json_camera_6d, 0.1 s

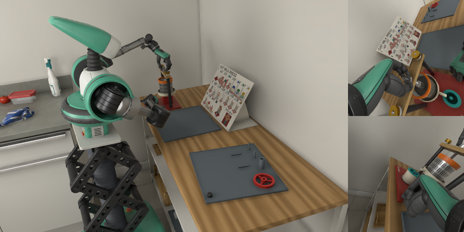R -157 -37 1889, 0 68 73, 5 -73 68, 0, tips 21 44 80, 18 46 124, 6 44 74, -10 40 66, -23 39 60. L -64 -312 1901, 9 89 44, -88 -13 45, 21, tips 18 -28 124, 23 -66 125, 5 -63 125, -10 -43 56, -22 -42 51. Base. Camera 816, -8 -89 -44
{"right": {"position": [-0.157, -0.037, 1.889], "rotation": [-0.999, -0.037, 0.036, 0.051, -0.729, 0.683], "gripper": 0.000, "thumb": [0.021, 0.044, 0.080], "index": [0.018, 0.046, 0.124], "middle": [0.006, 0.044, 0.074], "ring": [-0.010, 0.040, 0.066], "little": [-0.023, 0.039, 0.060]}, "left": {"position": [-0.064, -0.312, 1.901], "rotation": [-0.463, 0.430, -0.775, -0.881, -0.131, 0.454], "gripper": 0.021, "thumb": [0.018, -0.028, 0.124], "index": [0.023, -0.066, 0.125], "middle": [0.005, -0.063, 0.125], "ring": [-0.010, -0.043, 0.056], "little": [-0.022, -0.042, 0.051]}, "base": [0.000, 0.000, 0.000]}

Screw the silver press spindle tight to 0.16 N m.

{"right": {"position": [-0.152, -0.025, 1.898], "rotation": [-0.998, -0.036, 0.045, 0.057, -0.719, 0.693], "gripper": 0.000, "thumb": [0.021, 0.044, 0.080], "index": [0.010, 0.073, 0.128], "middle": [0.006, 0.043, 0.074], "ring": [-0.010, 0.040, 0.067], "little": [-0.022, 0.039, 0.060]}, "left": {"position": [-0.064, -0.312, 1.905], "rotation": [-0.441, 0.426, -0.790, -0.893, -0.120, 0.434], "gripper": 0.007, "thumb": [0.014, -0.057, 0.113], "index": [0.021, -0.051, 0.120], "middle": [0.006, -0.052, 0.119], "ring": [-0.010, -0.043, 0.056], "little": [-0.021, -0.042, 0.051]}, "base": [0.000, 0.000, 0.000]}
